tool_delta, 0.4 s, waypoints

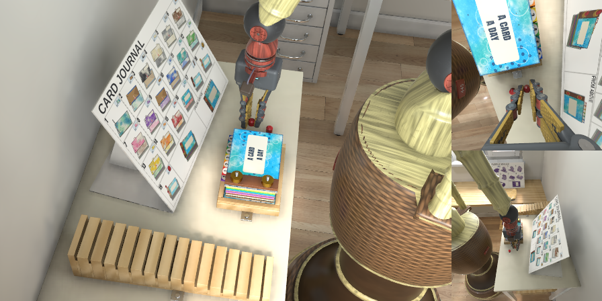R 108 1027 954, -1 100 0, -95 -1 30, 14. Camera 1876, 3 77 64, 100 -5 0

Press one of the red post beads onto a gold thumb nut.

R534497431501500490486
